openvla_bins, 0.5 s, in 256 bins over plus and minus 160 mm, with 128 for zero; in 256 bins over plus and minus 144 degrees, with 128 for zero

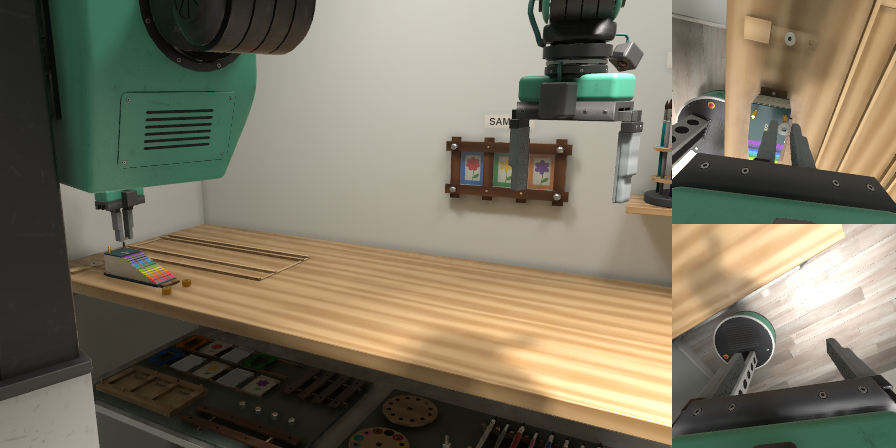R 262 -44 648, 1 98 22, 66 16 -73, 110. L -522 28 1409, 2 97 23, 50 -21 84, 17. Base. Camera 424, -1 -98 -22

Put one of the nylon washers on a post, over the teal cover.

128 128 128 128 128 128 255 125 133 131 128 128 128 22 128 128 128
